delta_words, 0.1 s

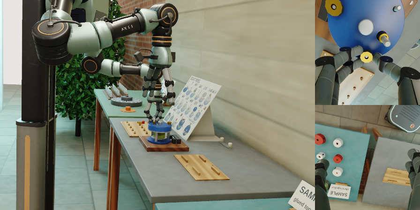R 17 170 1106, 3 100 0, -47 1 88, 126, tips 0 -75 146, 12 74 147, -12 74 147. L 7 394 1812, -1 100 0, -75 0 -66, 14, tips 0 17 146, 12 -16 147, -12 -13 146. Base. Camera 519, 1 18 98, 100 -7 0

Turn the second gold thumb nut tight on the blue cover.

R right 0t500500500i500500500m500500500 L away 1 cw 29 close 14t500491497i500507497m500504498 B500500500
